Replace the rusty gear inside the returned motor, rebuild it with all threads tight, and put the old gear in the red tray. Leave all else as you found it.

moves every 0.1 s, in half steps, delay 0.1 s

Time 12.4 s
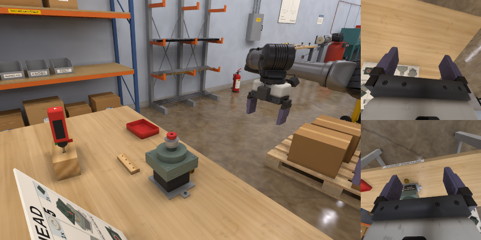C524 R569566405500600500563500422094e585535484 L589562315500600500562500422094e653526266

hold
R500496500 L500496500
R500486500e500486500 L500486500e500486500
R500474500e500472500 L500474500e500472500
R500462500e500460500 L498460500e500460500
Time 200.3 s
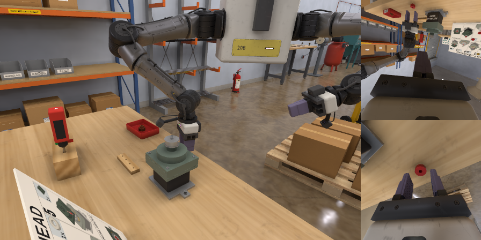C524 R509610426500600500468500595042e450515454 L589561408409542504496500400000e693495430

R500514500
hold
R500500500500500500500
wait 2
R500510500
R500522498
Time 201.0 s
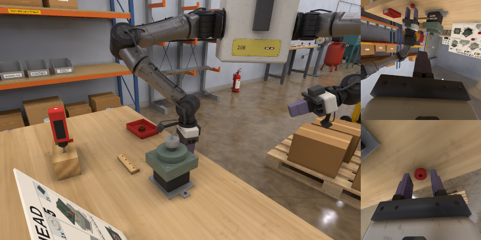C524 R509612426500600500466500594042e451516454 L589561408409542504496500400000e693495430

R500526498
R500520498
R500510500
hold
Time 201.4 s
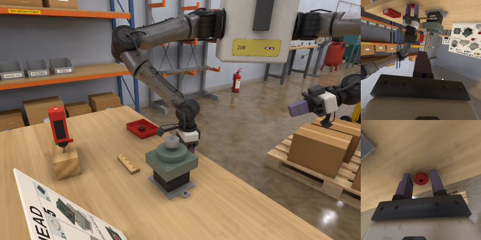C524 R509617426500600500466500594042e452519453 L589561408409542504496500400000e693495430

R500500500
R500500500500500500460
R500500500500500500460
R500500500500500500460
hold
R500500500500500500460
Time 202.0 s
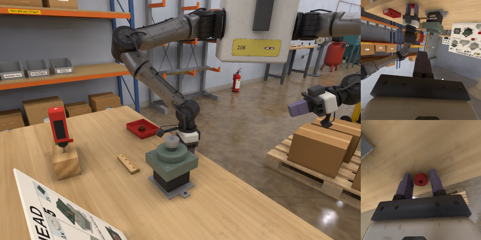C524 R509617426500600500466500594031e452519453 L589561408409542504496500400000e693495430

hold
hold
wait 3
R500484500500496500500
R498464498500490500500
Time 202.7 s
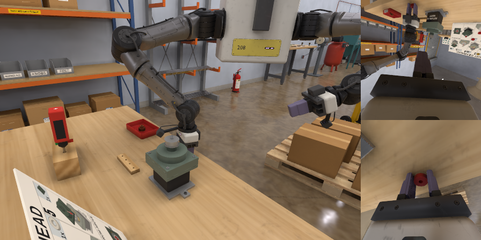C524 R509617426500600500466500594028e452518453 L589561408409542504496500400000e693495430

R496436491500476500500
R493416482500462500500
R489406471500448500500
R488408459500438500500
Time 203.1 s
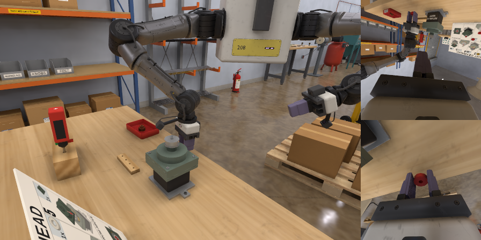C524 R508603424500600500447500585028e448509456 L589561408409542504496500400000e693495430

R484416448500432500500e496444499
R480424437502432500500
R475432430502430502500
R475438423500430500500
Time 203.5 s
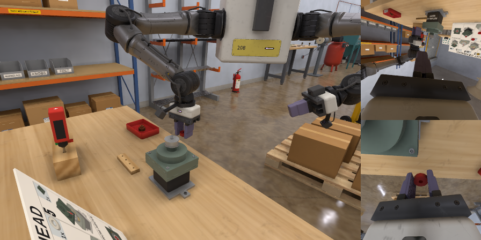C524 R505586412500600500414500551028e448499455 L589561408409542504496500400000e693495430

R474444419500432500500
R472446415500438500500
R473456421500450500500e519480475
R479468432498462500500e519484477
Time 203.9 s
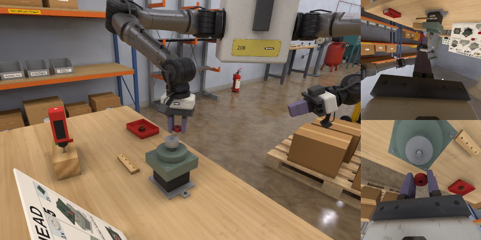C524 R499574395500600501400500508028e451494451 L589561408409542503496500400000e693495430

R486490458498478502500
R494506480500490502500
R497508493
hold
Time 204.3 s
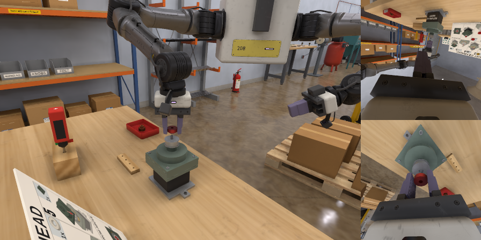C524 R497572388500600500400500494028e453493449 L589561408409542504496500400000e693495430

hold
hold
R500508500
R500516500
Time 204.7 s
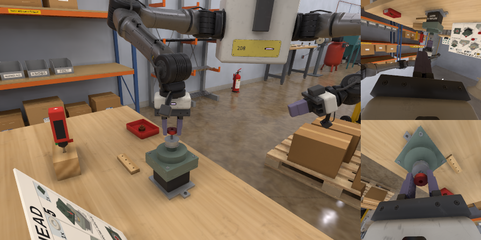C524 R497573387500600500400500493028e453494448 L589561408409542504496500400000e693495430

R500518502
R500514502
hold
hold
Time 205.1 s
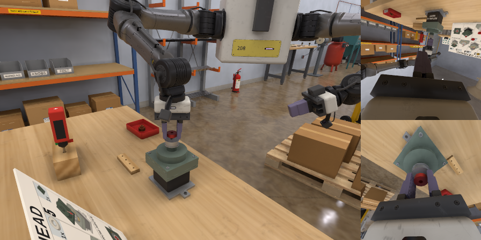C524 R497575387500600500400500494028e454495448 L589561408409542504496500400000e693495430

hold
R500504502500544500500
R500504502500588500500e500498500
R500504502500610500500
R500504502500614500500
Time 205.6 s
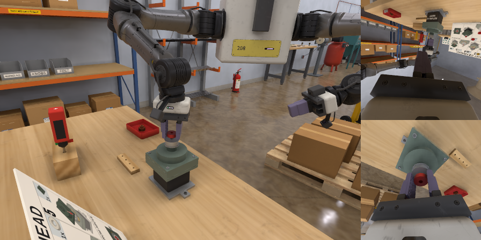C524 R497575387500600500405500532028e454495448 L589561408409542504496500400000e693495430

R500504502500614500500e503500496
R500504502500614500500
R500504502500614500500
R500504502500614500500e500500500
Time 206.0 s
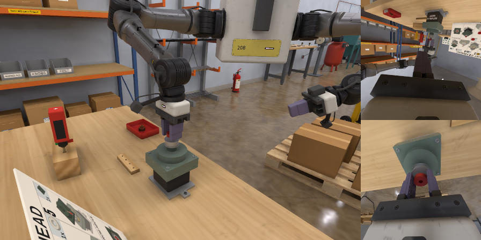C524 R497575387500600500457500590028e454495448 L589561408409542504496500400000e693495430

R500504502500614500500
R500504502500614500500e503498496
R500504502500614500500
R500504502500614500500e503498496
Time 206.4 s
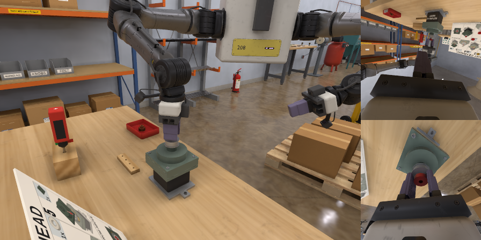C524 R497575387500600500536500593028e454495448 L589561408409542504496500400000e693495430

R500504502500614500500
R500504502500614500500e502494498
R500504502500614500500
R500504502500614500500
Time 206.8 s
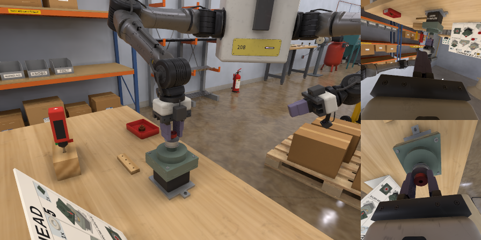C524 R497575387500600500592500539028e454494447 L589562408409542504496500400000e693495430

R500504502500614500500e500498500
R500504502500614500500
R500504502500614500500
R502504502500614500500e500500500
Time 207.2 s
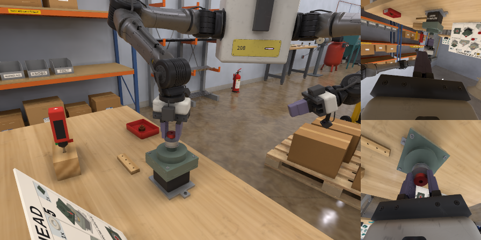C524 R497575387500600500592500461028e454494447 L589561408409542504496500400000e693495430

R502504502500614500500
R502504502500614500500e503498496
R502504502500614500500
R502504502500614500500e503498496
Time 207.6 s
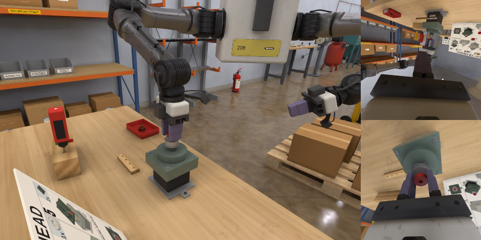C524 R497575387500600500535500406028e454493447 L589561408409542504496500400000e693495430

R502504502500614500500
R502504502500606500500e502494498
R502504502500568500500
R502504502500528500500
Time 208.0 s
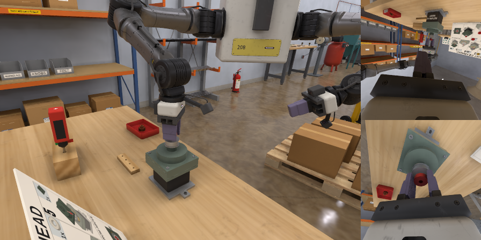C524 R497575387500600500461500408028e455492447 L589562408409542504496500400000e693495430

hold
hold
R502504502500500500510
R502504502500500500509
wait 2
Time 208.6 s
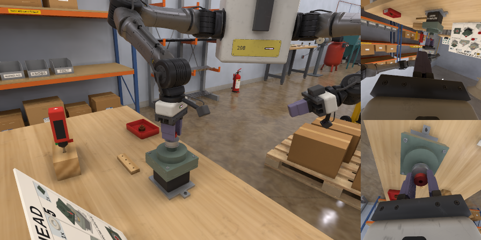C524 R497575387500600500456500410028e455492447 L589561408409542504496500400000e693495430

hold
hold
R498498498500492500500
R500498498500454500500
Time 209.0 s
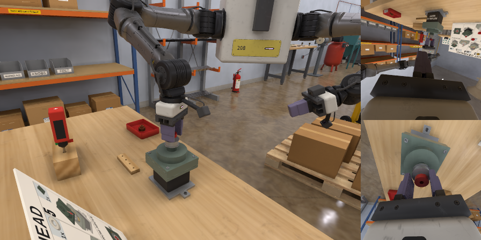C524 R497576387500600500458500409037e455493447 L589561408409542504496500400000e693495430

R500500500500412500500
R500500500500390500500e497500504
R498500500500386500500
R500500500500384500500
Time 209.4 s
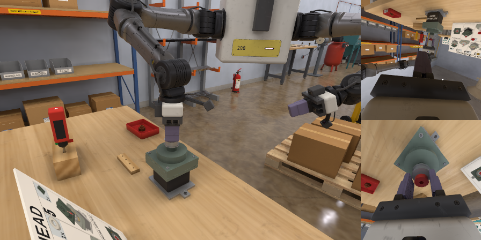C524 R497576387500600500526500403037e454493447 L589561408409542504496500400000e693495430

R500500500500384500500e500500500
R500500500500384500500
R500500500500386500500
R500500500500386500500e500500500
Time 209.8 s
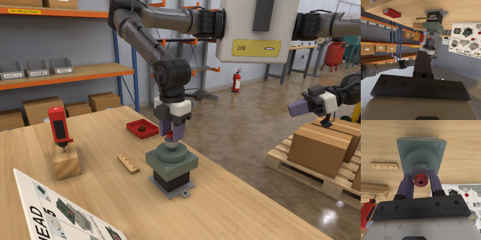C524 R497576387500600500589500454037e454494448 L589561408409542504496500400000e693495430

R500500500500384500500
R500498500500384500500
R500500500500386502500e500500500
R500500500500384502500
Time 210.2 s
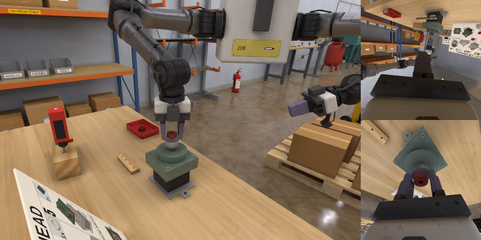C524 R497576388500600500594500533037e454494448 L589561408409542504496500400000e693495430

R500500500502384500500
R500500500502386500500e500500500
R500500500500386500500
R500498498500384500500
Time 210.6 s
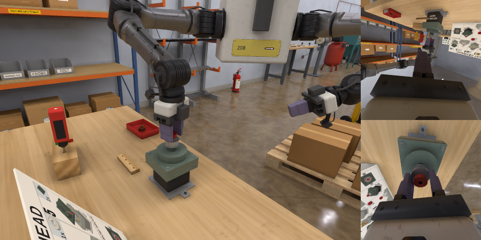C524 R497576387500600500539500592037e454494448 L589561408409542504496500400000e693495430

R500500502500384500500e500500500
R500500500500384500500
R500500500500386500500
R500500500500386500500e500500500
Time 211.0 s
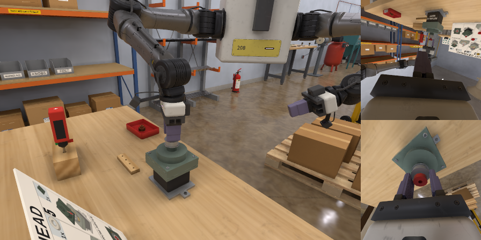C524 R497576387500600500459500591037e454495448 L589561408409542504496500400000e693495430

R500500500500386500500
R500500500500384500500
R500500500500388500500e500502500
R500500500500406500500
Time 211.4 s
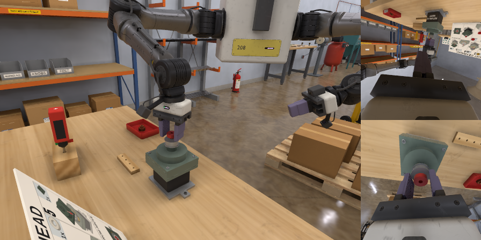C524 R497576387500600500409500541037e453495448 L589561408409542504496500400000e693495430

R500498500500428500500
R500498500500452500500
R500500500500472500500
R500502500500488500500
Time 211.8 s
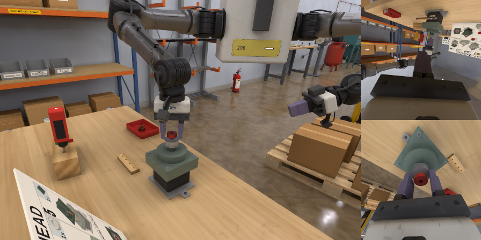C524 R497575387500600500400500494037e453496448 L589561408409542504496500400000e693495430

hold
R500500500
R500500500500500500463
hold
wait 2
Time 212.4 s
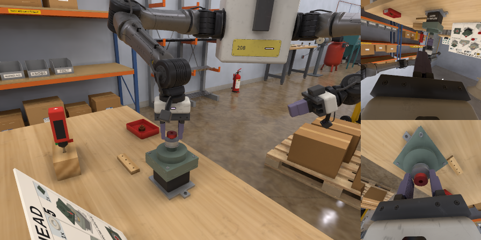C524 R497576387500600500400500493032e453496448 L589561408409542504496500400000e693495430

hold
hold
R500500500500508500500
R500500500500546500500e503496496
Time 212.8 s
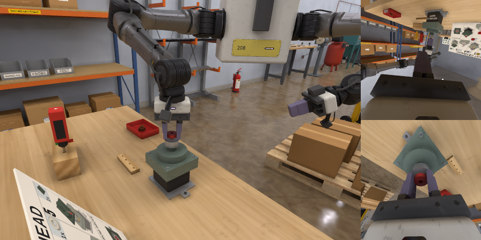C524 R497576387500600500400500493027e453496448 L589561408409542504496500400000e693495430

R500500500500586500500
R500500500500608500500e503496496
R500500500500612500500
R500500500500612500500e500494502
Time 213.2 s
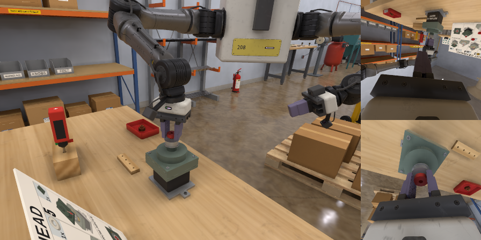C524 R497576387500600500414500551027e454495448 L589561408409542504496500400000e693495430

R500500500500612500500
R500500500500612500500
R500500500500614500500e500496500
R500500502500614500500
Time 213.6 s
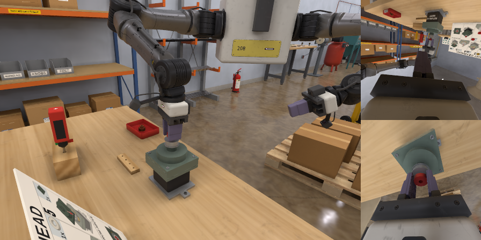C524 R497576387500600500477500597027e454495448 L589561408409542504496500400000e693495430

R500500502500612500500
R500500502500612500500e500498500
R500500502500612500500
R500500502500614500500e502492498
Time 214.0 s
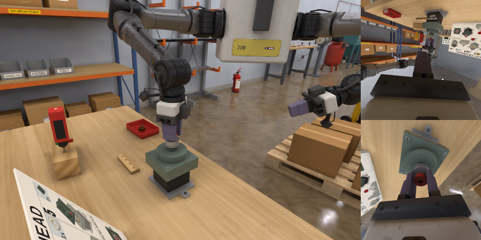C524 R497576387500600500554500584027e454494448 L589561408409542504496500400000e693495430

R500500502500614500500
R500500502500612500500
R500500502500612500500e500496500
R500500502500612498500
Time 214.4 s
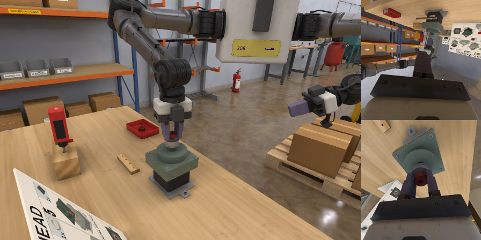C524 R497576387500600499598500519027e454494447 L589561408409542504496500400000e693495430

R500500502500612498500
R500500502500612500500e500500500
R500500502502614500500
R502500502500614498500e502492498
